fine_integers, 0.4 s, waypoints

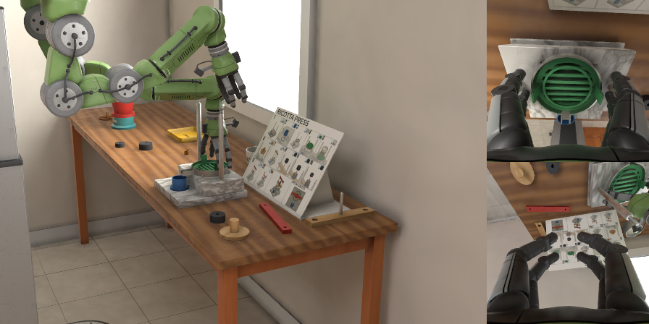R 564 -201 1134, 34 0 -94, 11 99 4, 29, tips 18 -23 146, 18 22 147, -18 22 146, -18 -23 147. L 596 35 869, 0 0 -100, 2 -100 0, 126, tips 18 74 147, 18 -73 147, -18 -74 147, -18 74 147. Base. Camera -258 -1965 1540, 41 86 -30, 90 -43 0
56396,-20150,113393,1621,27915,300,2926,1842,-2279,14640,1842,2246,14652,-1842,2235,14648,-1842,-2278,14652,59647,3498,86940,31397,358,-22,12610,1829,7398,14676,1842,-7348,14684,-1842,-7397,14661,-1842,7395,14660,0,0,0

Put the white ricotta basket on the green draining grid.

56383,-20153,113397,1619,27912,290,2936,1842,-2245,14559,1842,2280,14661,-1842,2269,14657,-1842,-2311,14660,59450,3482,88670,31395,360,-20,12610,1830,7364,14667,1842,-7339,14703,-1842,-7464,14640,-1842,7361,14666,0,8,1
